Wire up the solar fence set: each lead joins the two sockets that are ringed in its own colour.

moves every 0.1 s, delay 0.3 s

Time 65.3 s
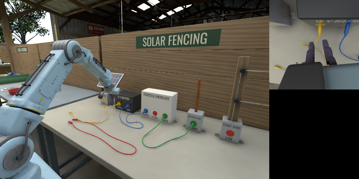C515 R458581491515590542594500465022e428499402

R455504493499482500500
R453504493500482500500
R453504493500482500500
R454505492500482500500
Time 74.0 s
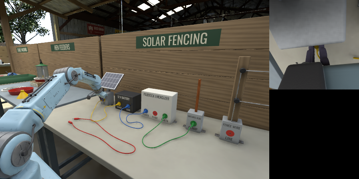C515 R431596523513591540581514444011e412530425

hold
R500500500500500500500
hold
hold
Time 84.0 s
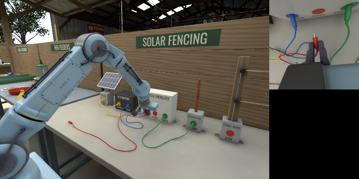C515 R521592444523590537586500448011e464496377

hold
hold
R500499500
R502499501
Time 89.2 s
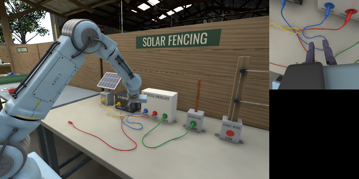C515 R499580444506588547599499489022e459487366

R446503497501482501500
R448503497501483500500
R445503498501482500500
R446503497501482501500
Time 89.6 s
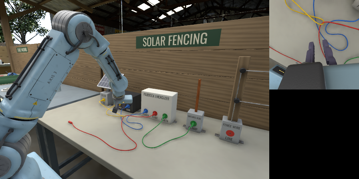C515 R474582442492588547599500516022e456483361

R447504497501482501500
R447504497501483501500
R445504497501482501500
R445504496500482501500
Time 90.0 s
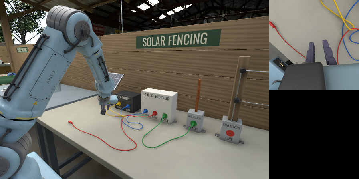C515 R451583440480587545591499542022e454482359

R446505496500482501500
R449510497501483501500
R454516498501484501500
R467521500500489501500
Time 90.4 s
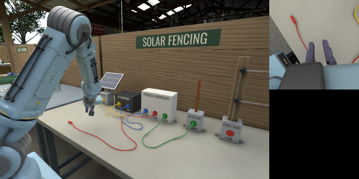C515 R427585438468587538576500564022e452482363

R480523502500495501500
R492515502
hold
hold
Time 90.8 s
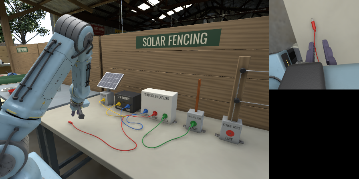C515 R408592437459586531560500580022e452486373

hold
R495504504500499500500
R489508508
R484512512500499500500
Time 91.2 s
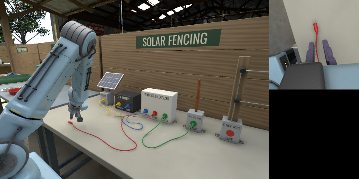C515 R406595437458586530559500581022e453489377

R483514512500499500500
R486517510
R490519508
R495516504
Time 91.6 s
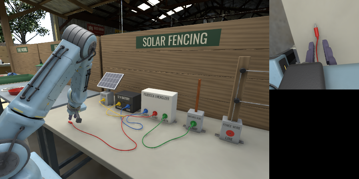C515 R402598440458586530558500581022e451491382

R498512501
R500507499
hold
hold
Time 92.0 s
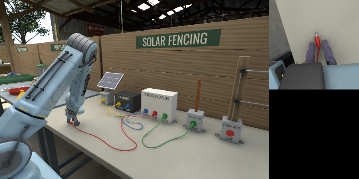C515 R397606444457586529558500582022e449497391

R500501500500499500478
hold
R500501499499500500500
hold
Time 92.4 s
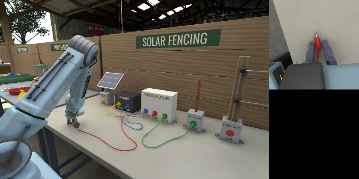C515 R397607444458585530558500582022e450498392

R500501499
hold
R500499500
R503488505500502500500
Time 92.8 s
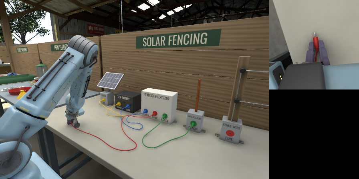C515 R397607443458586530557500582012e450498392

R508475511501504499500
R516467519501507499500
R524466523501509499500
R533468512501510499500e493480475
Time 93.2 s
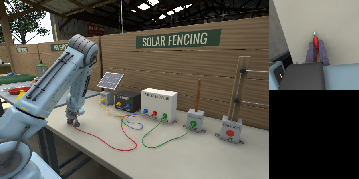C515 R398606444458586530558500581011e449497391

R538472496502510499500
R543479485502511499500
R546488480501511499500
R548494478501510498500
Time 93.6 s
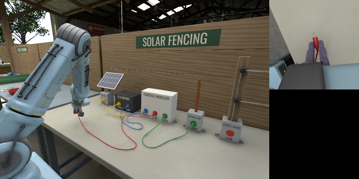C515 R407592452463586536568498574011e445488381

R547497478501510498500
R547499478501510498500
R548500477501510499500
R546500477501510499500
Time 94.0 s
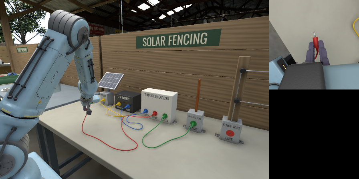C515 R427585444472585544579495562011e450483366

R548500477501511498500
R547499478501511498500
R545499479500510498500
R538499482500508499500
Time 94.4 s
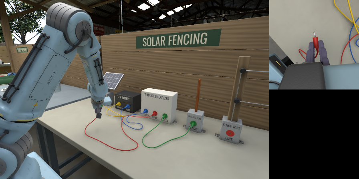C515 R448585435480585549587492549011e457482354

R527499487500506499500
R514499493
R504499498
hold
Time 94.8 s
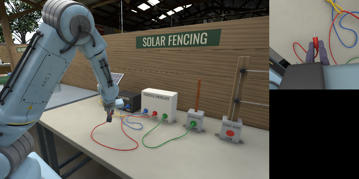C515 R467584426490585552593490535011e460482345

hold
B500499500
B500491500
B500476500
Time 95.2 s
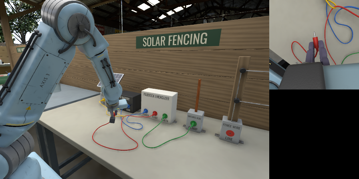C515 R471584424492585552594489533011e461482343

B500461500
B500454500
B500454499
B500464499
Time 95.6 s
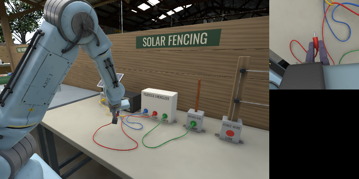C515 R476584421492585552594489533011e464482341

B500481500
hold
hold
hold
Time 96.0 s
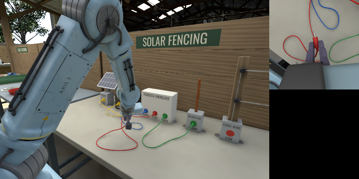C515 R491584410492585552594489533011e480482330

hold
hold
R515500496500503499500
R531500491500507499500
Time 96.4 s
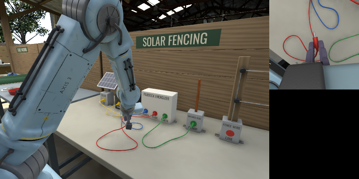C515 R491584411492585552594489533011e481482330

R543501487501509499500
R549501485501511498500
R552501484500512498500
R553500484500512498500
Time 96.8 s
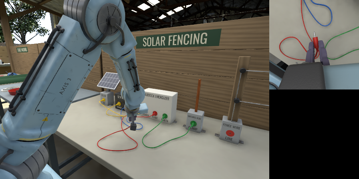C515 R500584408496585552596488527011e482482328

R553501484500511497500
R552501484500511497500
R552501484500512498500
R552500484500512498500
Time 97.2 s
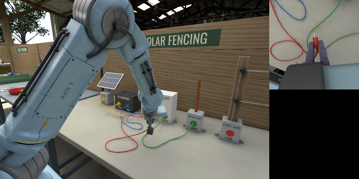C515 R523584402507585553598485510011e487485325

R553500484500512497500
R553501484499512497500
R553501484499512498500
R551501484500511498500
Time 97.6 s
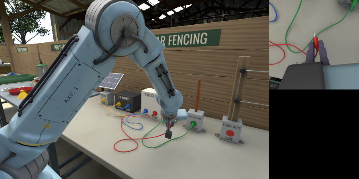C515 R545584395519584550598482493011e492489324

R552501483500511498500
R552500483499512498500
R552500484499512497500
R553502484499512497500
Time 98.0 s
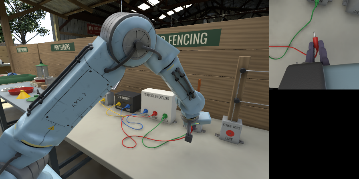C515 R569585388530584546595479476011e498494327

R552506487499512498500
R549512494499512498500
R539522508499511498500
R530530520499511498500
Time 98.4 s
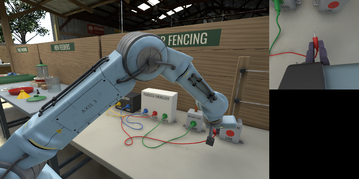C515 R592585382540583538588476460011e505503331

R521528525499507498500
R514519520500503499500
R507510511
hold
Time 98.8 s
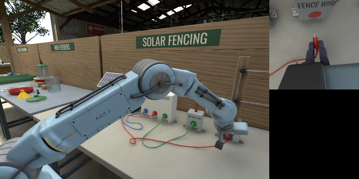C515 R608595387547583530580473447011e513518343

R499499501500500499500
hold
hold
hold
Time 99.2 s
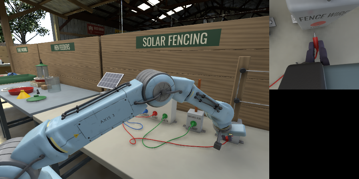C515 R610599391549582530579473445011e516526348

R502499500
R504497501
R505497500
R505497500
R505497500
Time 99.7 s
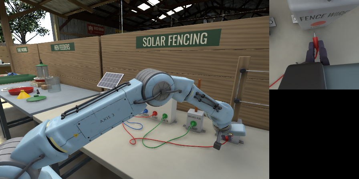C515 R610598391549582530579472445011e516525348

R505497501
R505497501
R504499502
R504499504
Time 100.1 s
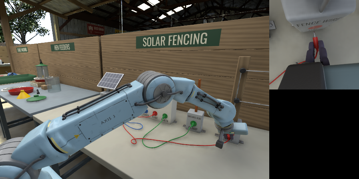C515 R612597391549582530579473445011e516527348

R503500505
R503500505
R504500504
R505500506
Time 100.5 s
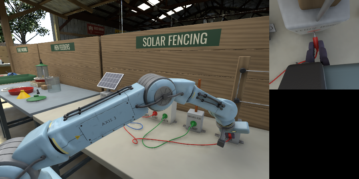C515 R614596392549582530579473446011e517529349

R505500506500500500500
R505501506
R506501508
R507501508
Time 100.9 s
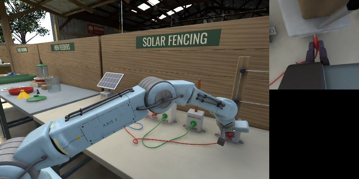C515 R615596394548582530579473446011e518532351

R507501508
R508501509
R509501511
R502502501500500500500
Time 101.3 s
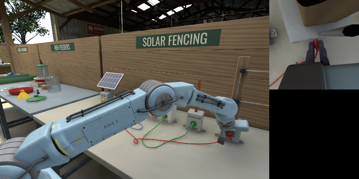C515 R616596395548583529580473446011e518535352

R501501501501499498500
hold
hold
hold
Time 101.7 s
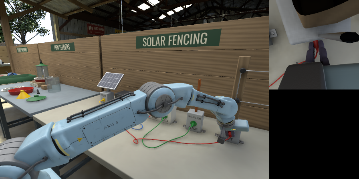C515 R616596395547584528580474445011e518536352

hold
R500500500500500500500
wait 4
R500500500500500500540
R500500500500500500540
R500500500500500500540
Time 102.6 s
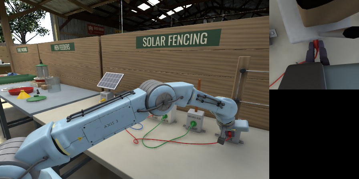C515 R616596395548583529579473446011e518534352

R500500500500500500540
R501500500500500500532
hold
hold
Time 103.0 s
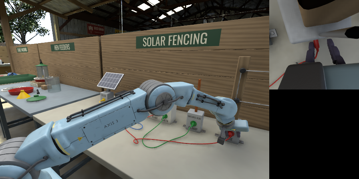C515 R616596395548583529579473446040e518534352

hold
R497495500501500500500
R491484499502500501500
R486472495503500503500
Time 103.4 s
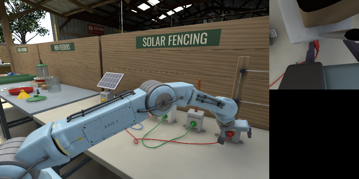C515 R616596395548583529580473446072e518535352

R482466488505500506500
R481464479506500509500
R481464473507500510500
R482465472507499509500
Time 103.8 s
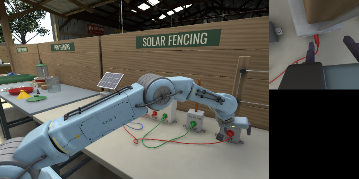C515 R613590394546583531580476445072e516527350

R483467471506499509500
R484471473505500508500
R487477478
R492484485
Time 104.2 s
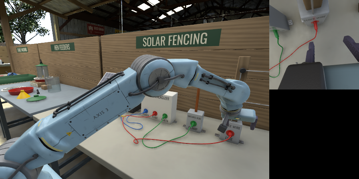C515 R605574384535585539582492444072e512514338

hold
hold
hold
hold
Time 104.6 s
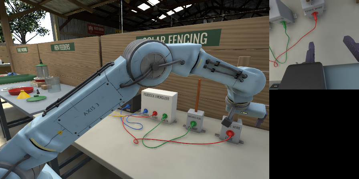C515 R600564374529586543582500443072e508506330

hold
R500500500
hold
hold
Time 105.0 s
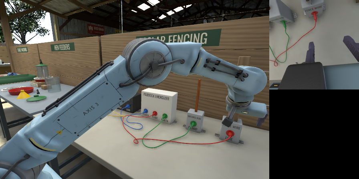C515 R600564374529586543583500444072e508506330

hold
hold
hold
hold
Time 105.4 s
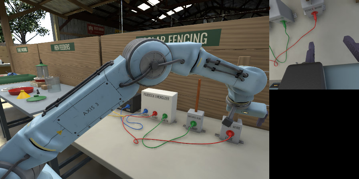C515 R600564374529586543583500444072e508506330

hold
hold
hold
hold
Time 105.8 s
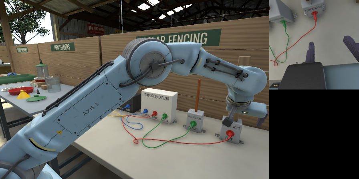C515 R600564374529586543583500444072e508506330

done
